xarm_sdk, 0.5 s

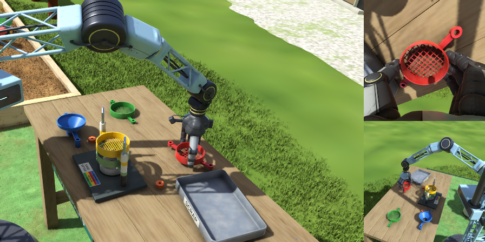R 573 661 803, -1 -1 -100, -55 84 -1, 108, tips 0 -67 176, 30 58 178, 0 64 178, -30 57 178. Base. Camera 1096 -392 1652, -41 75 -52, 83 54 12
arm.set_servo_cartesian([572.9, 660.9, 802.9, -179.7, -0.9, -146.9])
arm.set_gripper_position(605)
arm.move_thumb(0.0, -67.2, 176.1)
arm.move_index(30.3, 58.2, 178.1)
arm.move_middle(0.0, 64.4, 177.6)
arm.move_ring(-30.3, 57.1, 178.2)
base.move(0.0, 0.0, 0.0)

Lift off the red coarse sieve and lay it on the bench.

arm.set_servo_cartesian([574.7, 663.4, 787.1, -179.7, 0.1, -146.7])
arm.set_gripper_position(522)
arm.move_thumb(0.0, -46.0, 175.8)
arm.move_index(30.3, 47.9, 177.5)
arm.move_middle(0.0, 47.7, 177.8)
arm.move_ring(-30.3, 49.2, 177.9)
